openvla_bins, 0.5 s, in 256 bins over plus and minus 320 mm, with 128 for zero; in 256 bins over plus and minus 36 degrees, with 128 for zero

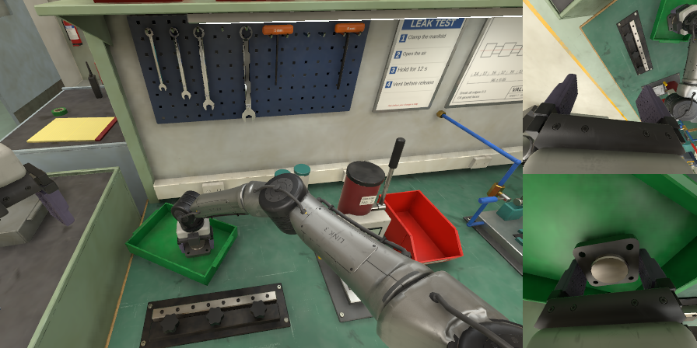R -209 231 832, -1 78 62, 98 -11 15, 80. L -271 73 269, 0 78 62, 52 -53 67, 94. Base. Camera 729, 0 -78 -63

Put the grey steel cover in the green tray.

128 131 130 128 128 128 189 128 128 128 128 128 128 255 128 128 128
